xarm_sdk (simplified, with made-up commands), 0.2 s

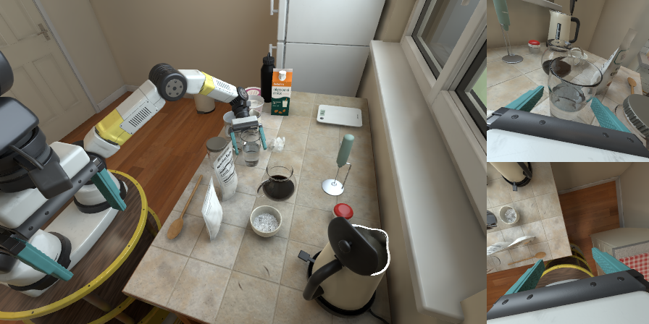R 498 -124 403, 0 0 -100, 0 -100 0, 110. L 573 489 76, 45 -77 -45, -87 -50 0, 110. Camera 798 -226 733, -25 67 -70, 95 30 -5
right.set_servo_cartesian([497.7, -124.2, 403.3, 179.9, 0.1, 0.0])
right.set_gripper_position(850)
left.set_servo_cartesian([573.2, 489.0, 75.8, -179.9, -63.2, -60.2])
left.set_gripper_position(850)

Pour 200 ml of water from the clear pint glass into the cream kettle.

right.set_servo_cartesian([497.5, -124.1, 403.4, 180.0, 0.1, 0.0])
left.set_servo_cartesian([578.3, 479.2, 70.7, -179.9, -63.1, -60.2])
